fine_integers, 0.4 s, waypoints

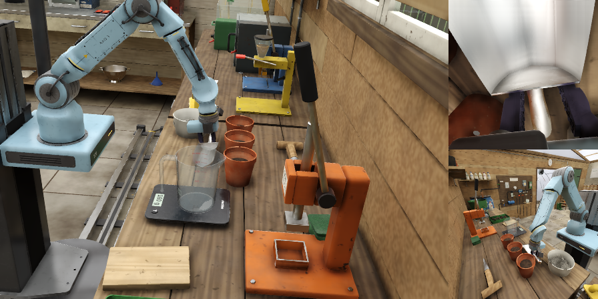R 580 11 24, 18 -2 -98, -98 10 -18, 32. Camera 628 -1308 668, 0 89 -45, 100 4 7
58016,1101,2420,-20199,22322,-2058,3159

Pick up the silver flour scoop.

57971,1082,2425,-20205,22315,-2056,0
